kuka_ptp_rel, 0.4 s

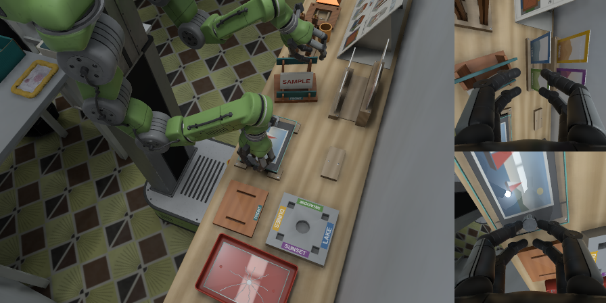R joints -19 -13 26 103 102 164 138, 386 -106 50, -1 -5 -100, 96 -27 0, 21, tips 18 -18 147, 18 18 147, -18 11 145, -18 -12 145. L joints -5 -36 55 110 23 -123 -138, 456 246 191, 49 29 -82, 86 -5 50, 32, tips 19 24 147, 18 -24 147, -18 -24 146, -18 24 146. Torso joints 710. Base. Camera 596 -561 986, -28 42 -86, 92 39 -11

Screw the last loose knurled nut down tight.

R: PTP_REL {A1 -0.01, A2 -0.51, A3 0.91, A4 -0.42, A5 -0.15, A6 0.18, A7 1.05}
R: GRIP(26.2)
R: SET_thumb({thumb_x 0.0, thumb_y -6.3, thumb_z 1.1})
R: SET_index({index_x 0.0, index_y 6.7, index_z 1.5})
R: SET_middle({middle_x 0.0, middle_y 1.0, middle_z -0.8})
R: SET_ring({ring_x 0.0, ring_y -1.0, ring_z -0.8})
L: GRIP(32.0)
